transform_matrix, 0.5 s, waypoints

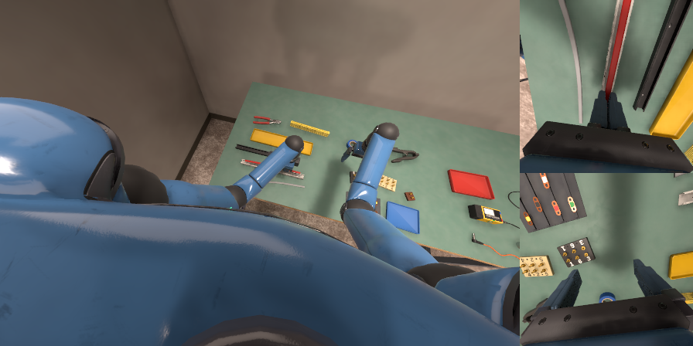R 579 -299 130, 0 0 -100, 0 100 0, 94. L 480 -2 61, 0 -1 -100, 100 2 0, 7. Camera 86 17 867, 38 12 -92, 30 -95 0
right matrix: -1.000 0.000 -0.001 0.579 0.000 1.000 0.000 -0.299 0.001 0.000 -1.000 0.130; gripper: 0.094
left matrix: -0.023 1.000 -0.004 0.480 1.000 0.023 -0.010 -0.002 -0.010 -0.004 -1.000 0.061; gripper: 0.007

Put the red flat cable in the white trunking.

right matrix: -1.000 0.001 0.000 0.579 0.001 1.000 0.000 -0.299 0.000 0.000 -1.000 0.130
left matrix: -0.020 1.000 -0.001 0.480 1.000 0.020 -0.008 -0.002 -0.008 -0.001 -1.000 0.036; gripper: 0.000
